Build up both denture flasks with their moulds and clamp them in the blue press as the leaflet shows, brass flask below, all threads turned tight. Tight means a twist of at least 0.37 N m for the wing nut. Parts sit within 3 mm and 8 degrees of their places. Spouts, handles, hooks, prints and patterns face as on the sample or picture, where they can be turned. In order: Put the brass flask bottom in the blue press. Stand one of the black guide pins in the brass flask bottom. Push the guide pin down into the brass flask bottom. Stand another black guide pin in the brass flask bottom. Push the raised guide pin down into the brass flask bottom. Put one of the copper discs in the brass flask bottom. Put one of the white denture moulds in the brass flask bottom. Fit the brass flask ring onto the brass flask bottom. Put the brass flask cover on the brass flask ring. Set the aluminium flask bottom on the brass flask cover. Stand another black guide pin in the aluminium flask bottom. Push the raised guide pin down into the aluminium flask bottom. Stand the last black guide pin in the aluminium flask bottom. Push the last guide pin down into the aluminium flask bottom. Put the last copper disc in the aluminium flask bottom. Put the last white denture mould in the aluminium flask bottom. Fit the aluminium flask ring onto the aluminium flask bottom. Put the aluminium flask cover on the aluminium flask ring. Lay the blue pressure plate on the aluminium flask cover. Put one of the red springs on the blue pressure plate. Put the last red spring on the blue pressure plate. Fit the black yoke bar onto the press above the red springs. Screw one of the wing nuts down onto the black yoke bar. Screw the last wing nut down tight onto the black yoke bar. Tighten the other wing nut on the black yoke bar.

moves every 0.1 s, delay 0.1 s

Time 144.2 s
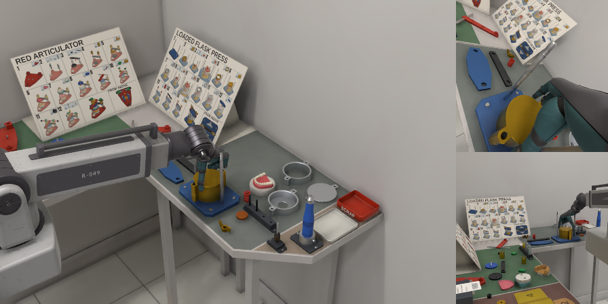C535 R483778616499600502540499592065t513484619i517594621m507533570r492529564l483531557e455725576

Rt499498499i503498501
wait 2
Ri502498500
hold
R500498499t503510504i497508498m500502513r499501510l500501511
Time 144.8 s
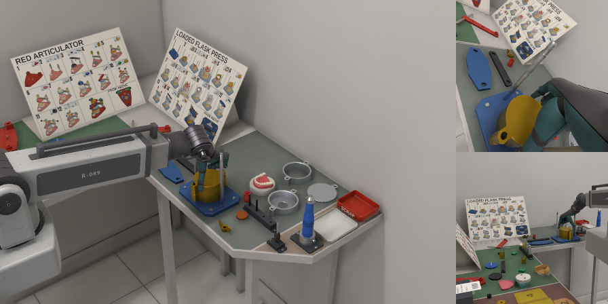C535 R483778616499600502540499592066t512481618i521592622m507533570r492529564l483531557e455725576

R500490499t503511504i495513496
R501479500t503507503i493513495m500503511
R501464500i496506498m500502507r500501503
R501453500i499501500r500501503l500501502
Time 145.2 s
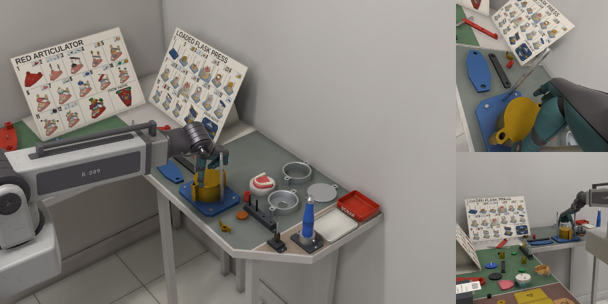C535 R483774616499600502540499592063t515491622i517603619m507535582r491530574l483532566e455722576

R501447499l500501502
R502445499r500501502l500501502
R502444499l500500502
R502444500
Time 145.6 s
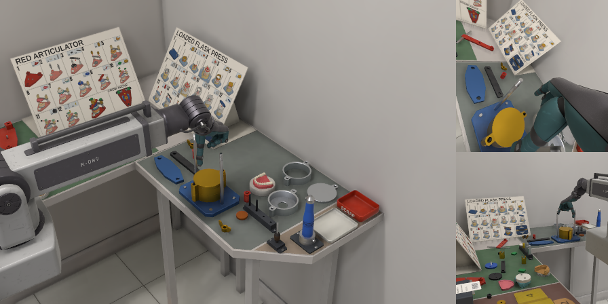C535 R483753616499600502540499592065t515490622i516604618m507536587r491531578l482533568e455704576

R503443500
R506447498500503500500l500500501
R515459496500509500500
R524477494500514501500l500500501
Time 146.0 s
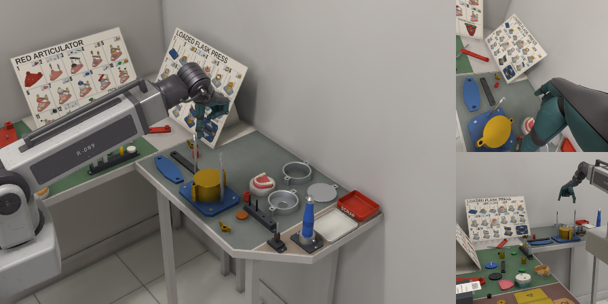C535 R484729615499600501542499591065t515490622i516604618m507536587r491532578l482532569e455685576

R531498493500517501500
R532515492500519500500
R532527492500519499500
R531532492499519499500
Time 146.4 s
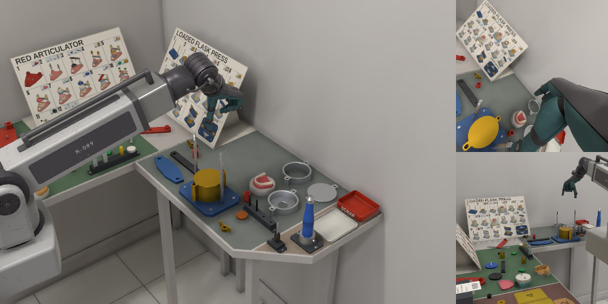C535 R495726613498600502562500579065t515490622i516604618m507536587r491532578l482532570e461683576

R531535492499519500500
R531536492500519500500
R531535492500519499500
R531535492499519499500
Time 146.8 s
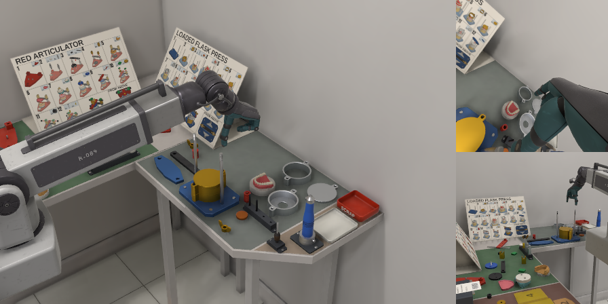C535 R507740609498600502581500559065t515490622i516604618m507536587r491532578l482532570e467694578

R531535492499519499500
R531536492499519499500
R531536492499519500500
R531535492500519500500
